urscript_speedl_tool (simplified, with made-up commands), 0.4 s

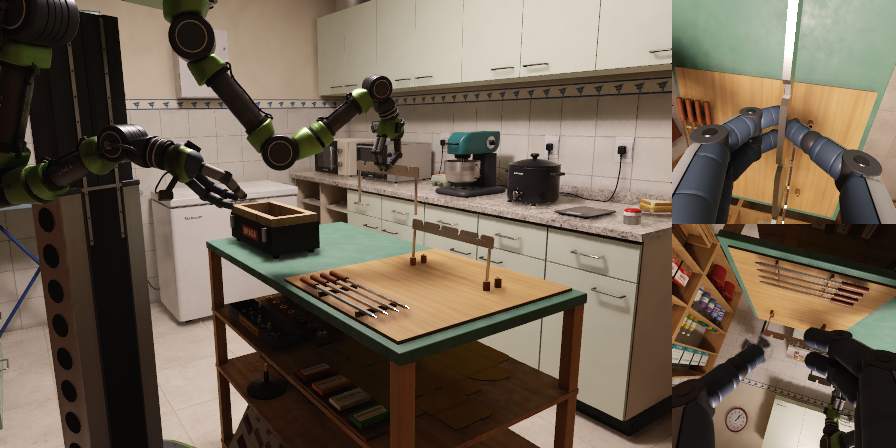R -209 151 1032, 75 60 28, -56 34 76, 34, tips 0 -26 146, 12 25 147, -12 25 147. L 149 148 1581, -14 99 -9, 84 16 52, 0, tips 0 8 144, 12 -8 146, -12 -7 146. Base. Camera 440, 0 20 98, 100 2 0

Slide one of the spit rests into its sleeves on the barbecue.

right: speedl(in_tool([0.001, -0.002, 0.002, 0.00, 0.00, 0.00]), a=5)
right: rq_move(187)
right: set_thumb([0.000, 0.000, 0.000])
right: set_index([0.000, 0.000, 0.000])
right: set_middle([0.000, 0.000, 0.000])
left: speedl(in_tool([-0.002, 0.001, 0.001, 0.00, 0.00, 0.00]), a=5)
left: rq_move(255)
left: set_thumb([0.000, 0.000, 0.000])
left: set_index([0.000, 0.000, 0.000])
left: set_middle([0.000, 0.000, 0.000])
set_base([-0.267, 0.059, 0.004])
